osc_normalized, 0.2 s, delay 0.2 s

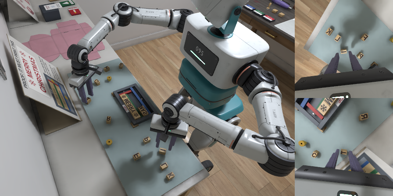R 595 -193 852, 0 0 -100, 79 62 0, 40. L 397 198 865, 0 0 -100, 76 -65 0, 40. Base. Camera 692 503 1626, -35 -56 -75, -88 47 7

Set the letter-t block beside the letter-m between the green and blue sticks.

[0.000, -0.001, -0.028, 0.000, 0.000, 0.000, 0.37, 0.000, 0.000, 0.000, 0.000, 0.000, 0.000, 0.36, 0.000, 0.000, 0.000]
